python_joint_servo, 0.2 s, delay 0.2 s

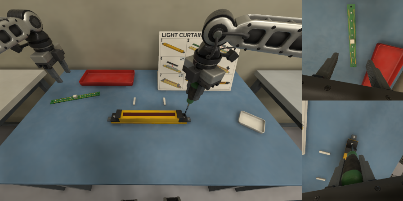R joints 97 45 -93 112 -85 90 -49, 404 -165 175, 0 0 -100, -90 -44 0, 29. L joints 87 42 -81 52 84 -93 -83, 571 379 152, 0 0 -100, 100 -5 0, 63. Torso joints 461. Base. Head -2 49. Camera 118 -3 472, 66 -3 -75, -4 -100 0
right.servo_j([1.694, 0.794, -1.620, 1.959, -1.479, 1.578, -0.863])
right.gripper.move(0.029)
left.servo_j([1.511, 0.735, -1.416, 0.908, 1.464, -1.632, -1.450])
left.gripper.move(0.063)
torso.move(0.461)
base.move(0.000, 0.000, 0.000)
head.move(-0.042, 0.850)

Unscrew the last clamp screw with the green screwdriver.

right.servo_j([1.725, 0.789, -1.650, 1.948, -1.456, 1.562, 0.055])
right.gripper.move(0.019)
left.servo_j([1.515, 0.735, -1.415, 0.909, 1.465, -1.635, -1.449])
torso.move(0.460)
